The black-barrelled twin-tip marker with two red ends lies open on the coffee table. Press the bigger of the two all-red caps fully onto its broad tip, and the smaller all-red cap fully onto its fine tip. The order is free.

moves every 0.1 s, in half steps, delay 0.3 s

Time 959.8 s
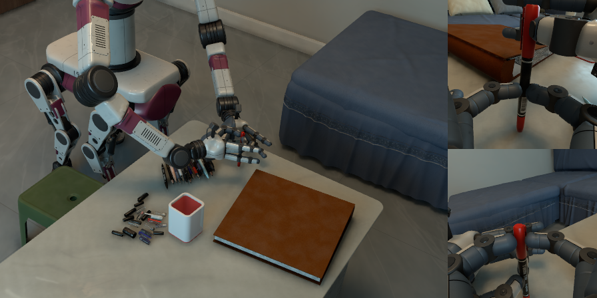C537 R540776631588498548548507412007t500485628i523596635m500510631r477596635e431722607 L539791632519508402402500481003t500513629i523411640m500492632r477423645e511753759

R500500500r500498501
R500498500 L500500500m500510495
R500494500 L500498500
R502492500 L500496500t500493495
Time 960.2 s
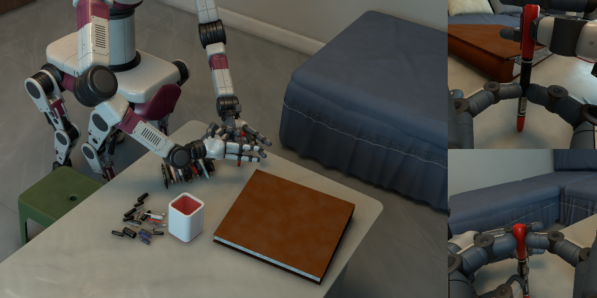C537 R540776631588498548548507412007t500485628i523588641m500510631r477586642e431722607 L539791632519508402402500481003t500513629i523411640m500492632r477423645e511753759

Rt500505499r500505497 L500496500
R500496500
Ri500502499
Rt500504498
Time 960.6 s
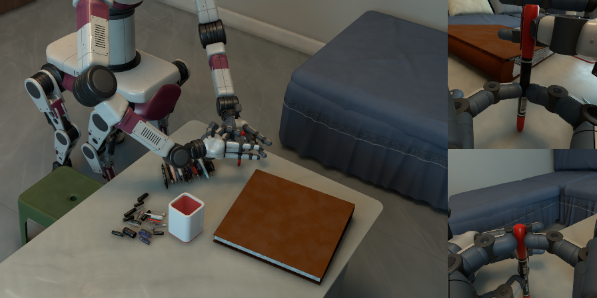C537 R540775631588498548548507412006t500486628i523587641m500509630r477583644e431721607 L539790632519508402402500481003t500513629i523411640m500492632r477423645e511753759

Lm500509495
Rt500503498m500494496 L500502500m500510495
Rt500501500i500499500m500498499r500501500
Rt500499500m500501500r500499500
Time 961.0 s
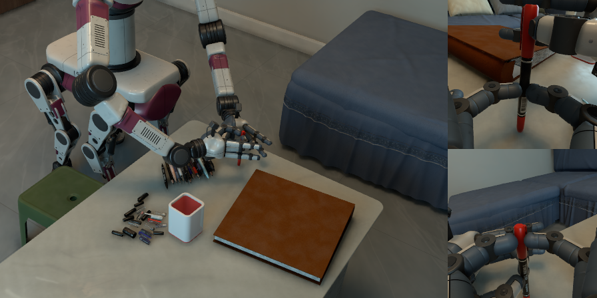C537 R540775631588498548548507412005t500486629i523588641m500509630r477587641e430721607 L539790632519507402402500481003t500513629i523411640m500492632r477423645e511753760

Rt500498500m500502500
Rt500496500i500501500m500504500r500499501
Rt500495500m500505500r500501500
Rt500491501i500507495m500510500r500508495
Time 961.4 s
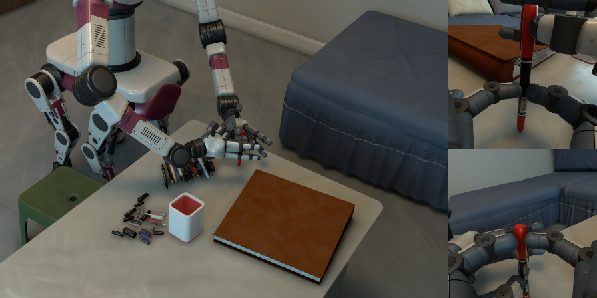C537 R540774631588498548548507412006t500486629i523587641m500510630r477587641e430721607 L539790632519508402402500481003t500513629i523411640m500492632r477423645e511753759

Rt500494500i500508494
Ri500509493r500512491
Rt500499500i500507494
Ri500505496r500507494
